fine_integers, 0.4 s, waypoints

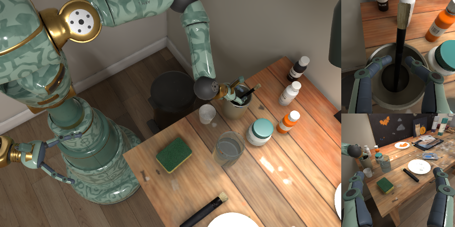R 333 31 345, 49 84 -24, 87 -50 1, 83, tips 0 -50 96, 0 49 97. L 303 529 116, 17 76 -63, 98 -21 1, 16, tips 0 14 97, 0 -13 97. Camera 565 130 929, -35 19 -92, 48 88 0
33322,3057,34494,-17980,-10446,-14190,8320,0,-4950,9645,0,4899,9687,30313,52903,11588,-18916,-15333,-9084,1589,0,1390,9669,0,-1289,9688

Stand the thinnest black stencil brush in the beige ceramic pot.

33322,3046,34491,-17969,-10441,-14205,8320,0,-4950,9645,0,4898,9687,29577,49780,15280,-18900,-15319,-9091,6622,0,4205,9672,0,-4199,9691
